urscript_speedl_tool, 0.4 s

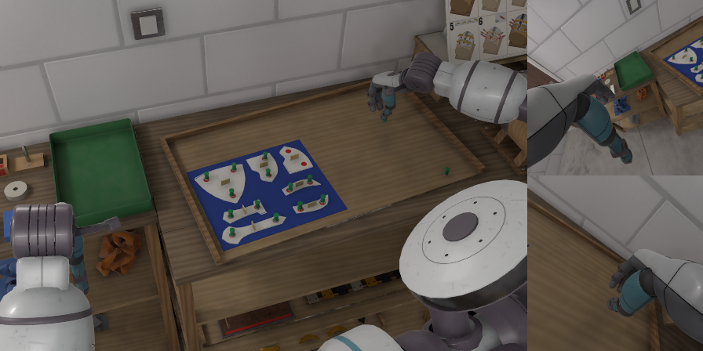R 367 1141 1364, -1 100 3, -38 -3 93, 22, tips 22 37 153, 34 79 155, 9 80 155. L -350 912 652, 0 100 0, 45 0 -89, 119, tips 21 14 152, 30 -130 154, 6 -130 154. Base. Camera 1221, 1 72 69, 100 -1 0

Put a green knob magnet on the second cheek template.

speedl(in_tool([-0.075, 0.031, 0.052, 0.01, 0.00, -0.05]), a=5) # right
rq_move(208) # right
set_thumb([0.000, 0.000, 0.000]) # right
set_index([0.000, 0.000, 0.000]) # right
set_middle([0.000, 0.000, 0.000]) # right
speedl(in_tool([0.000, 0.000, 0.000, 0.00, 0.00, 0.00]), a=5) # left
rq_move(0) # left
set_thumb([0.000, 0.000, 0.000]) # left
set_index([0.000, 0.000, 0.000]) # left
set_middle([0.000, 0.000, 0.000]) # left
set_base([0.000, 0.000, 0.000])
